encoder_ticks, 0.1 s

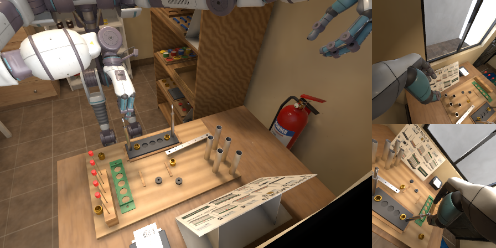R joints 88 28 -89 129 42 -105 84, 517 23 281, 3 -21 -98, 99 10 1, 25, tips 21 27 153, 22 90 155, 9 54 92. L joints 101 37 -19 27 59 -106 -12, 808 543 596, -26 -47 -85, -96 21 18, 42, tips 22 -27 153, 30 -89 155, 6 -89 154. Torso joints 560. Base. Camera 1145 -17 807, -63 32 -71, 41 91 4
3045,2365,1032,3510,2523,858,3008,25,21,27,153,22,90,155,9,54,92,3194,2464,1835,2358,2725,845,1916,42,22,-27,153,30,-89,155,6,-89,154,560,0,0,2048

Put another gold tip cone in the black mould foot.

3027,2432,1059,3542,2531,861,3056,25,21,27,153,22,89,155,9,54,92,3192,2464,1835,2359,2725,846,1917,42,22,-26,153,30,-89,155,6,-90,155,561,0,0,2048
